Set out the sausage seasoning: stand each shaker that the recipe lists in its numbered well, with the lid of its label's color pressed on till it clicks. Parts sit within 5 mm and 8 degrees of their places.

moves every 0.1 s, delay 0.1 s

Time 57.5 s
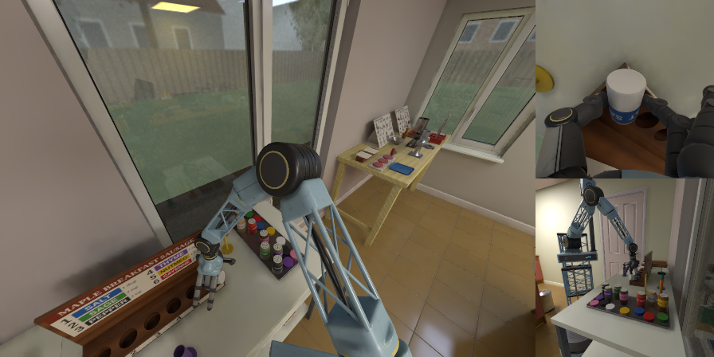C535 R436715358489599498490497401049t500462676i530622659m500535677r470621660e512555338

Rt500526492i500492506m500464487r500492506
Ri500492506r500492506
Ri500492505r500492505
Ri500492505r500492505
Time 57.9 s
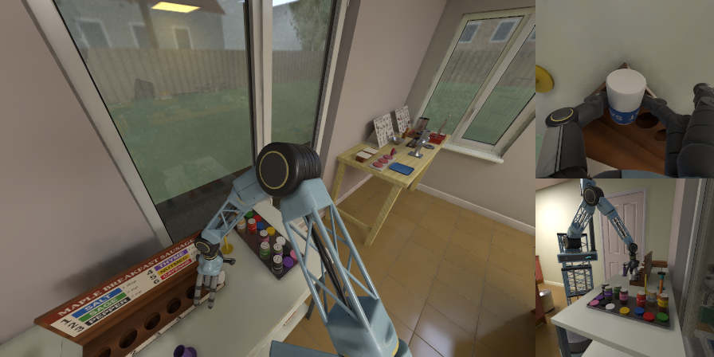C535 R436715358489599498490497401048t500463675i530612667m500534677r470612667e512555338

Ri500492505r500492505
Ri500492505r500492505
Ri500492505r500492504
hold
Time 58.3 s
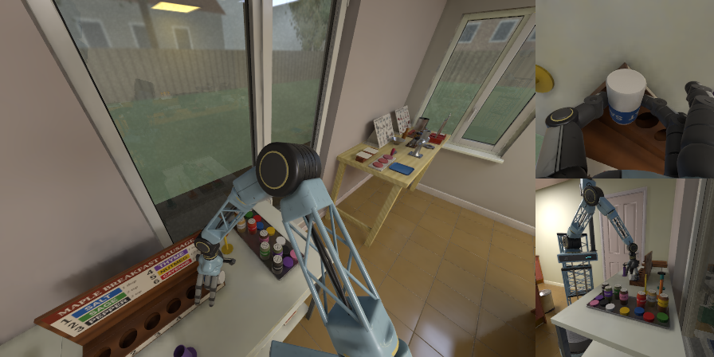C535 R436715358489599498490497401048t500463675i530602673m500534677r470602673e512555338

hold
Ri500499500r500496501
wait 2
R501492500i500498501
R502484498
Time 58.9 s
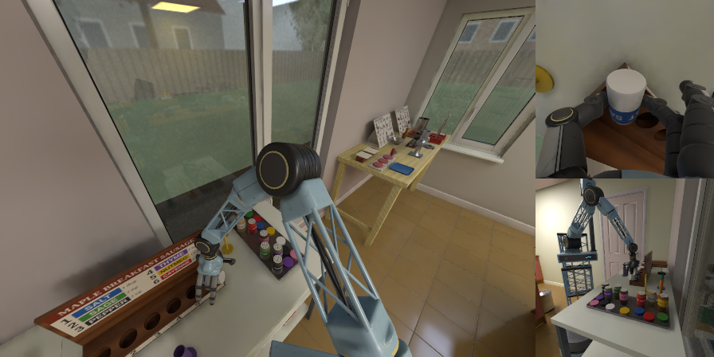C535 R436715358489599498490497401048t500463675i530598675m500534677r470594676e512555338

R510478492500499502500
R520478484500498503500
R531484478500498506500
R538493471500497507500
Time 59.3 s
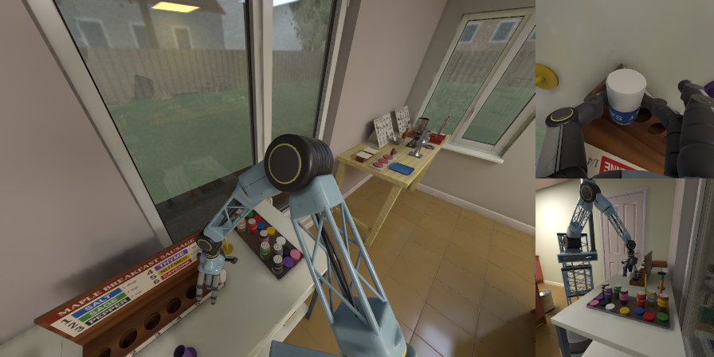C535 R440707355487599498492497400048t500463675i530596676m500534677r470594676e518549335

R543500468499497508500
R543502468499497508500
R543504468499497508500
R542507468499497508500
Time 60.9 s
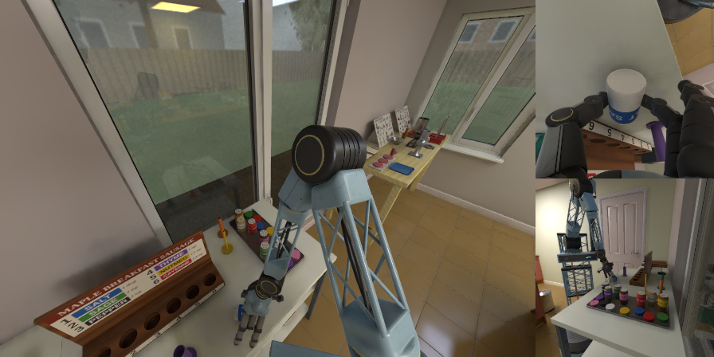C535 R478721326463593495502495400048t500463675i530596676m500534677r470594676e531545336

R500509500
R500510500
R501508500
hold
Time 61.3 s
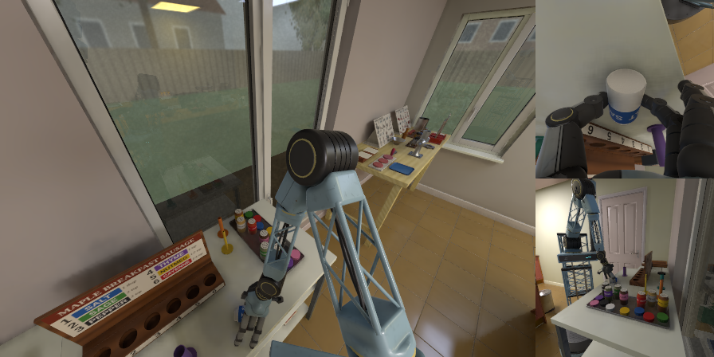C535 R478725326463593495502495400048t500463675i530596676m500534677r470594676e528548337

hold
R500502500t500519495i500499500m500472492
Rt500506499i500499500m500490498
R500501500t500499500i500501500m500500501
Ri500501500m500501500
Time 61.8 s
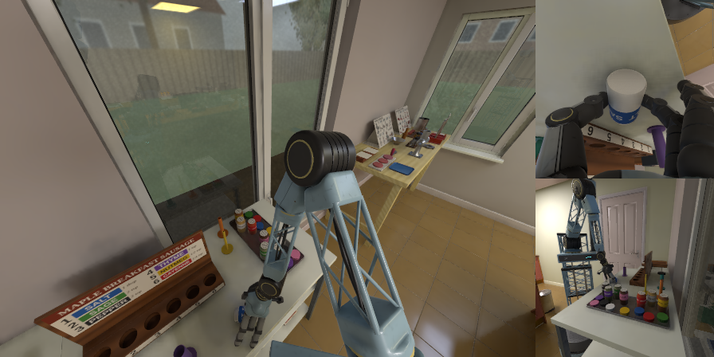C535 R478725326463593495502495400051t500462676i530596676m500536678r470594676e527548338

Rt500499500
Rt500499500
Rt500497500i500502499m500502500r500502499
Rt500493500i500510494m500506500r500511495
Rt500491500i500516491m500508500r500520489
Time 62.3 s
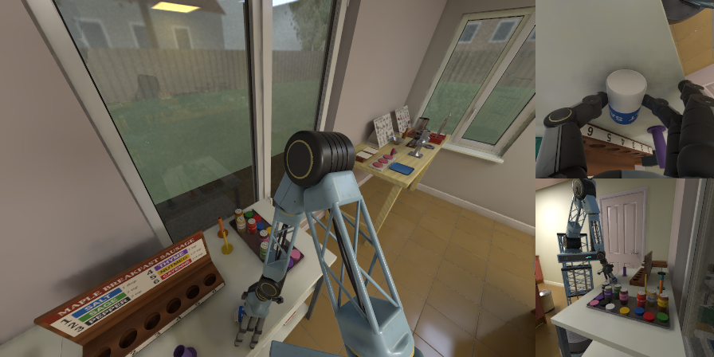C535 R478726326463593495502495400055t500460675i530597676m500538678r470595675e527549338

Rt500494500i500516490m500506500r500517490
Ri500516489m500502500r500515490
Ri500512491r500511492
Ri500510492r500509493
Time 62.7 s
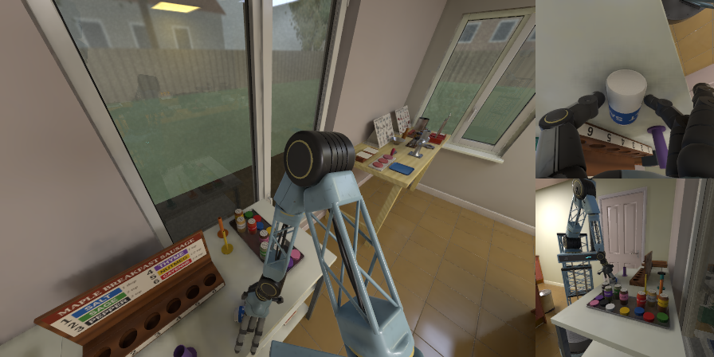C535 R478726326463593495502495400067t500454675i530619662m500544678r470618662e527549338

Rr500506495
Ri500503497r500504497
hold
Rr500501499
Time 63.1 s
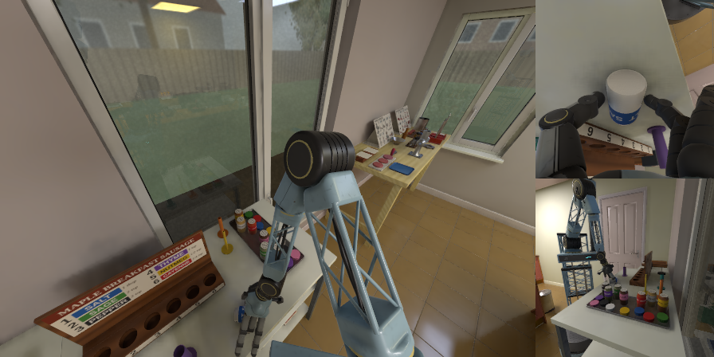C535 R478726326463593495502495400067t500454675i530623659m500544678r470625657e527549338

Ri500504497
R499500500500499497500
R498499500499498493500i500503497r500503497
R496499500498497489500i500501499
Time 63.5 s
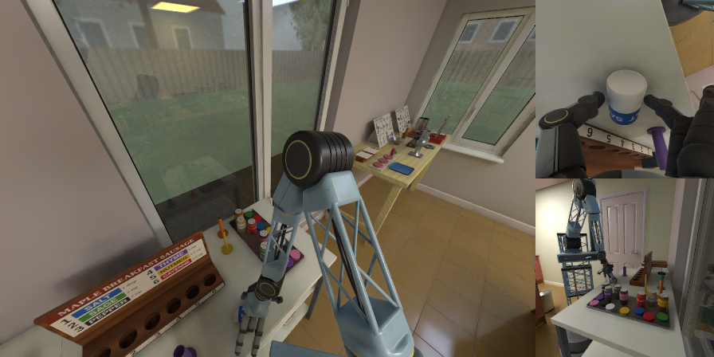C535 R478726326465594494503495400067t500454675i530624657m500544678r470621660e526548337

R495499501497497485500
R494498501497496483500
R494498501498496481500
R494499501498496481500r500504496
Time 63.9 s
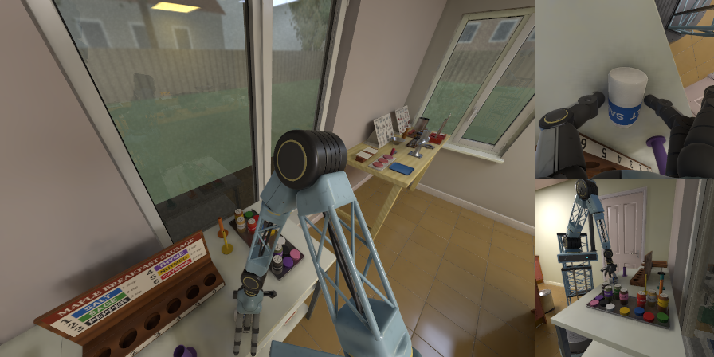C535 R476725326489599489507489401067t500454675i530625657m500544678r470622659e519547333

R494499501498497481500e469507492
R494499501498497481500e467509492
R494500500498497481500
R494501499498497481500
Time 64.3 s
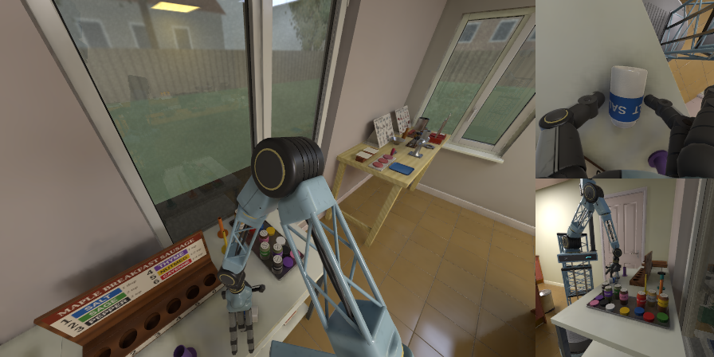C535 R474725326516598485508484402067t500454675i530625657m500544678r470622659e506550331

R495501501499497481500
R495500500499497481500
R494500500500498482500
R495501500500498482500
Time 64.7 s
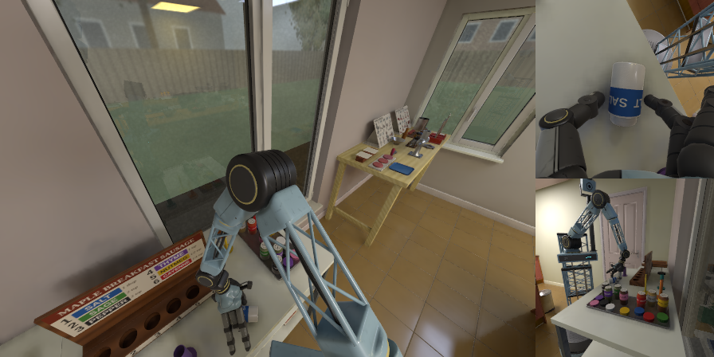C535 R473725326539591484507480402067t500454675i530625657m500544678r470622659e497556330

R495502500500498482500
R495502499501499483500
R495502500501499483500
R496502500501499483500
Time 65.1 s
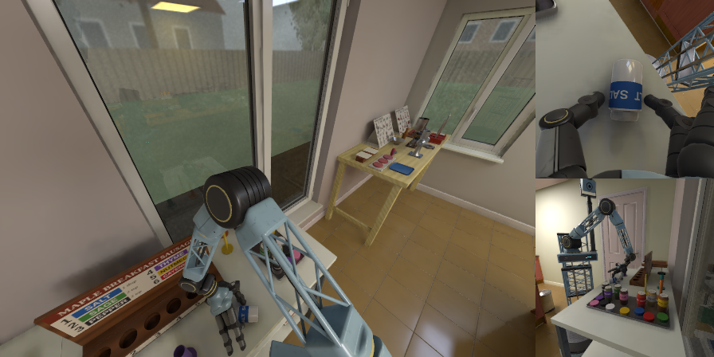C535 R471725326562577485503479402067t500454675i530625657m500544678r470622660e480569328

R496502500501498484500
R496502500502499485500
R497502500502499486500
R498502499502499488500
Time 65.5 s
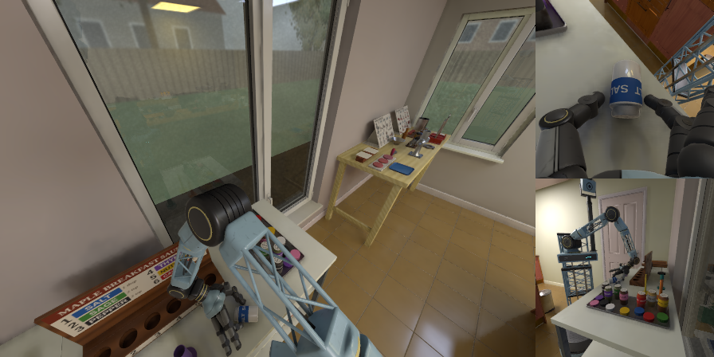C535 R470725326576564487500480402067t500454675i530625657m500544678r470622659e472578326

R498502499501499492500
R500500500501500496500
hold
R501500500
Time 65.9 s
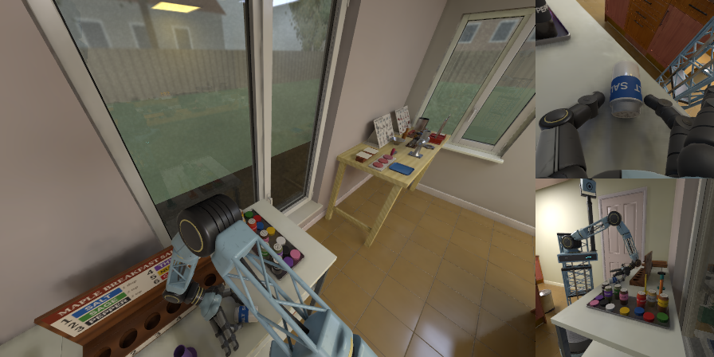C535 R469725326582556488499481402067t500454675i530625657m500544678r470622660e466585324

hold
hold
hold
R500499499t500501500m500499500r500503497
R499499498t500505500m500495500
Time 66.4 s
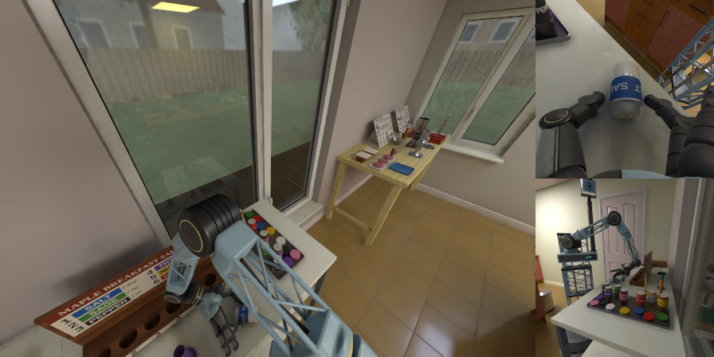C535 R469725326582556488499481402067t500454675i530625657m500544678r470622660e466585324

R499499498t500508500m500492500
Rt500511500m500489500
Rt500503500i500499501m500496500r500503497
Rt500509498i500495504m500486497r500501499
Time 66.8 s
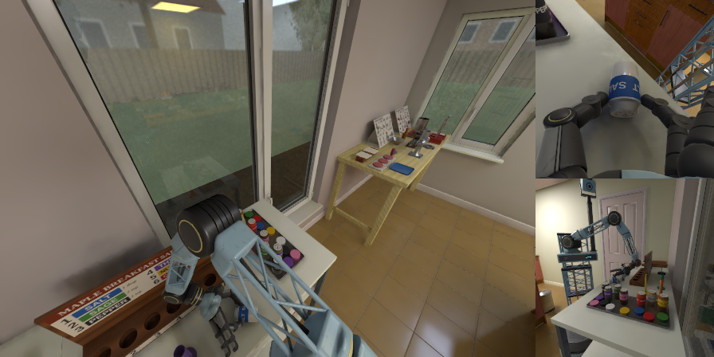C535 R469725325582556488499481402052t500461676i530625657m500536678r470621660e466585324

Rt500517496i500493506m500473492r500498502
R500496500t500524493i500493506m500465487r500494504
R500491500i500492506r500493506e501493496
R500483499t500526493i500492506m500465487r500493505e504485494
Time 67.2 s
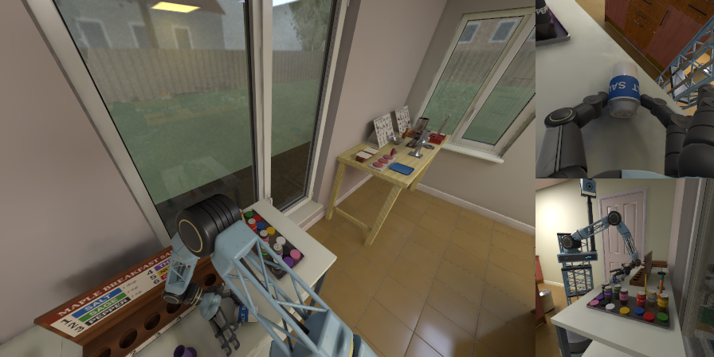C535 R469724325582556488499481402049t500462675i530617663m500534677r470615665e466583323

R499475499t500525493i500492506r500492505e507479493
R495463499499500502500i500492505r500492505
R491453498499501504500i500492505m500464487r500492505
R485448495499502506500i500492505r500492505
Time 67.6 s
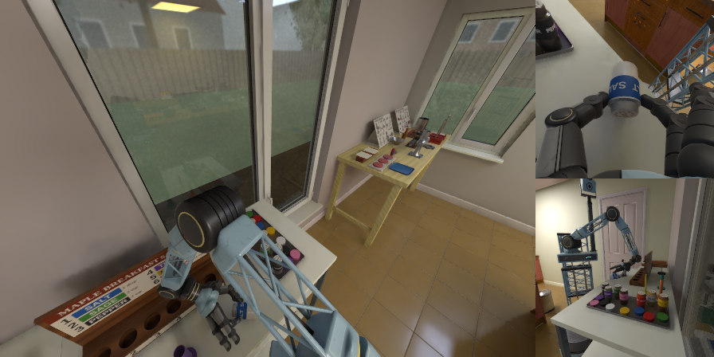C535 R467710325580559488499480402048t500463675i530607670m500534677r470606671e472571320

R478450493499503508500i500492505
R469455492499503511500
R463461490499504514500
R459468488499505516500e518473487
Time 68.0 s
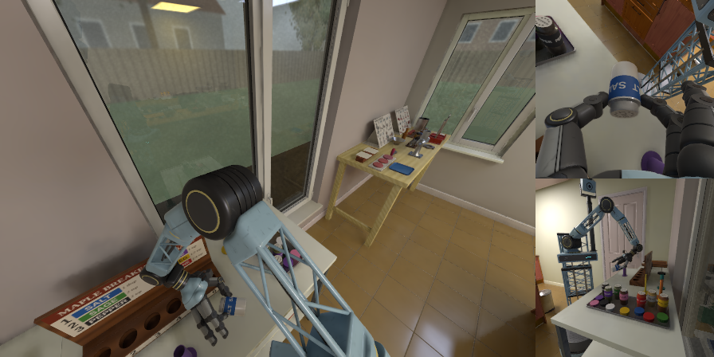C535 R455691321569571484499479402048t500463675i530599675m500534677r470600675e481555315

R457475487499505517500
R456482487500505517500
R456487488501505517500
R456490487501506518500
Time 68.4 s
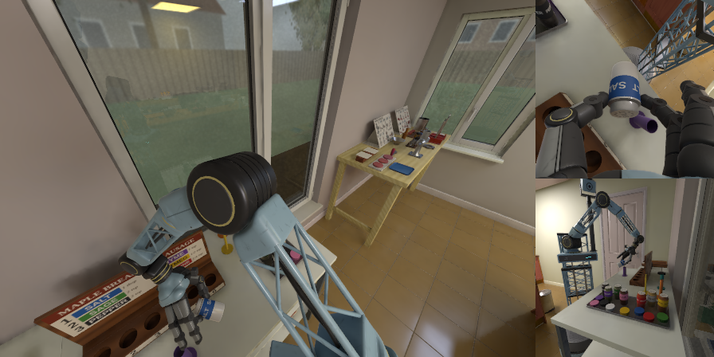C535 R436683316549585481497479402048t500463675i530599675m500534677r470600675e487548311

R457494486501506519500
R457497487502506519500
R457499487503506518500
R455499486503506518500e502492490
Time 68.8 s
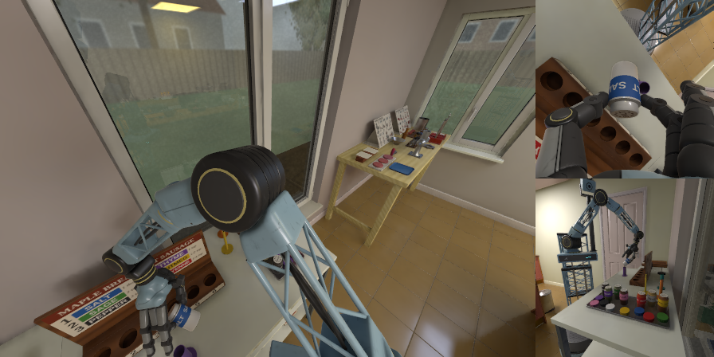C535 R417681310524595480494481402048t500463675i530599675m500534677r470600675e490544308

R455500486504506518500
R456500486504507519500
R457501486505507519500
R457500486505507518500
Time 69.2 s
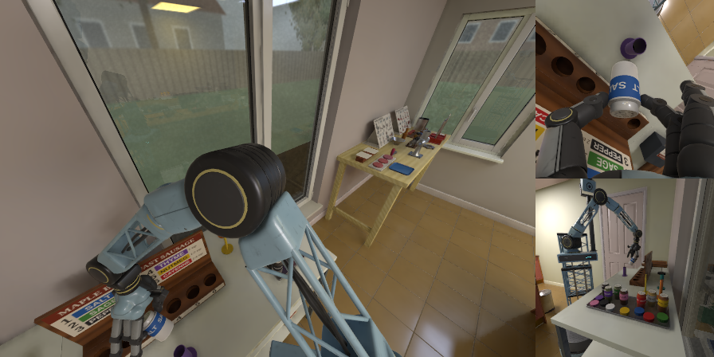C535 R398681305498599485489485402048t500463675i530599675m500534677r470600675e489541304

R456500485506507518500
R456501486506507518500
R457502486506507518500
R461504487506507516500
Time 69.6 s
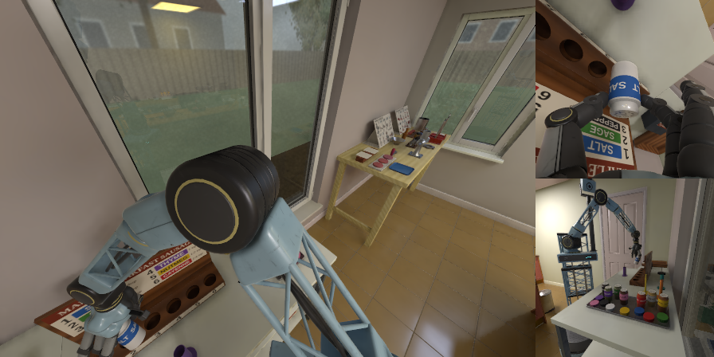C535 R379681299473596495482490402048t500463675i530599675m500534677r470600675e486540296

R465505488506507514500
R469507489506506513500
R474510490506505511500
R477512492505504509500
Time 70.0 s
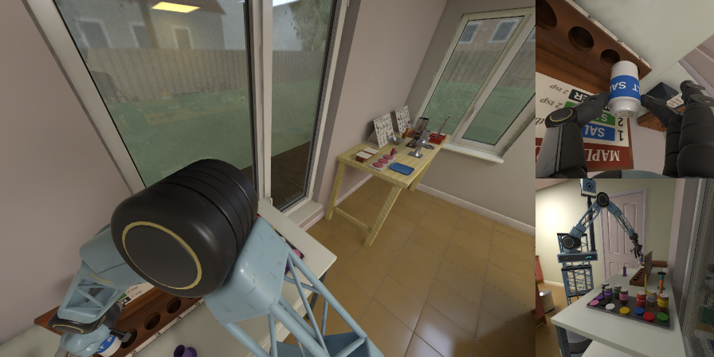C535 R365684295457590505475494403048t500463675i530599675m500534677r470600675e478541283

R478513492505504509500
R479517493504504509500
R480525493504504508500
R483531495504504507500
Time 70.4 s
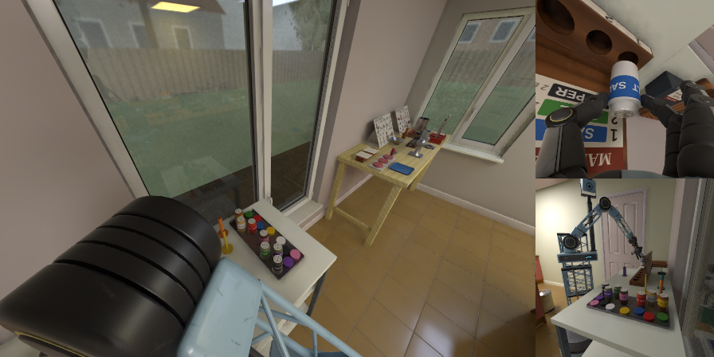C535 R356691292448584512470495405048t500463675i530599675m500534677r470600675e467546269

R489528497
R496520498502501502500
R501510501
hold
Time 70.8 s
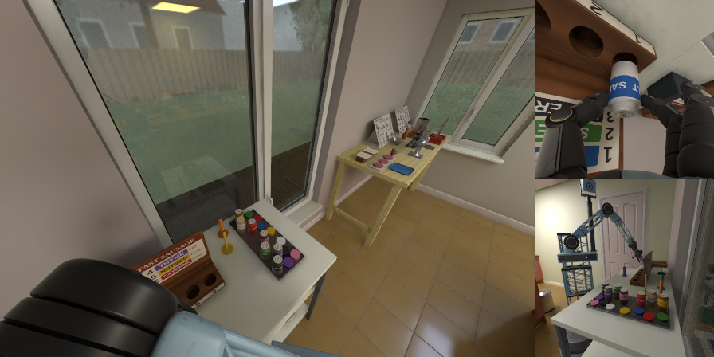C535 R353699291445582515468496405048t500463675i530599675m500534677r470600675e461552261

R501501499
hold
hold
hold
R500503499501500499500
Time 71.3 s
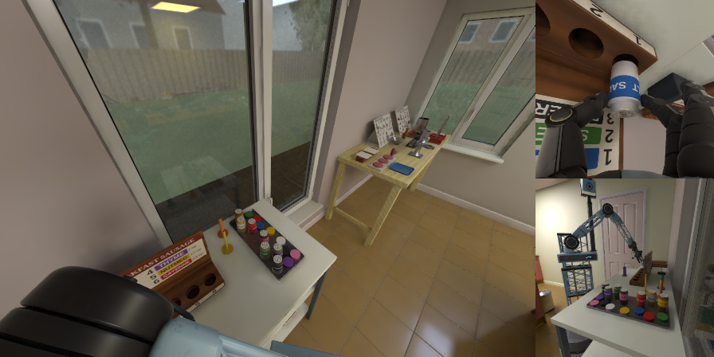C535 R353699291445582516468497405048t500463675i530599675m500534677r470600675e460552260

R500506498501501499500
R500508497500501499500
R500508499
R501509500
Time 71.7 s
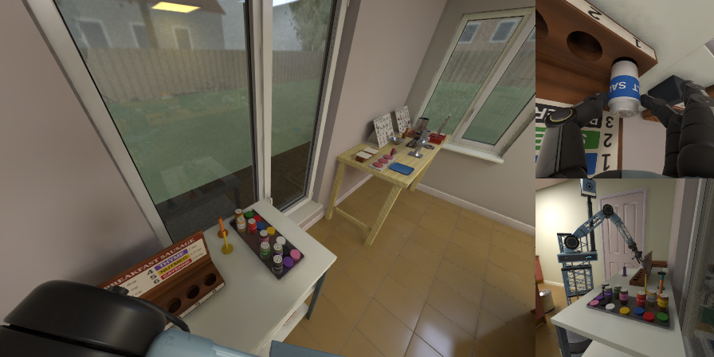C535 R353702291446582517467498406048t500463675i530599675m500534677r470600675e458555259

R501511500
R501512499
R500513500
R500512500
